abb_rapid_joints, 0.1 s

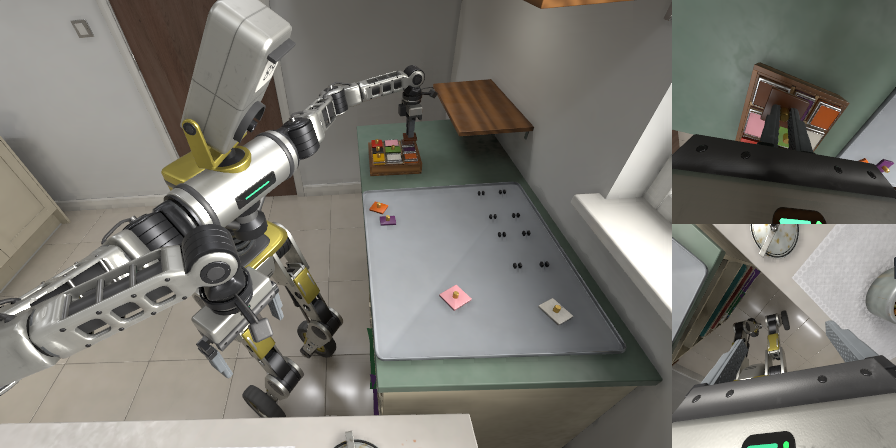R joints 130 65 -106 126 -64 97 -119, 319 -244 243, 0 0 -100, 0 -100 0, 110. L joints 105 112 -94 64 81 -96 -7, 135 732 109, 1 -1 -100, 67 -75 1, 13. Torso joints 412. Base. Camera 634 -375 753, -47 57 -67, 82 57 -8
T_ROB_R: MoveAbsJ [130.4,64.7,-105.7,125.8,-64.0,97.3,-119.5], vmax, fine, tool0;
T_ROB_R: g_MoveTo 110.0;
T_ROB_L: MoveAbsJ [104.9,112.3,-94.1,64.1,81.2,-96.3,-6.6], vmax, fine, tool0;
T_ROB_L: g_MoveTo 12.7;
Set_torso [412.2];
Set_base [0.0,0.0,0.0];

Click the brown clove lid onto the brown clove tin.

T_ROB_L: MoveAbsJ [105.1,111.7,-97.0,58.7,81.8,-92.8,-9.6], vmax, fine, tool0;
T_ROB_L: g_MoveTo 0.0;
Set_base [0.0,-0.1,0.0];
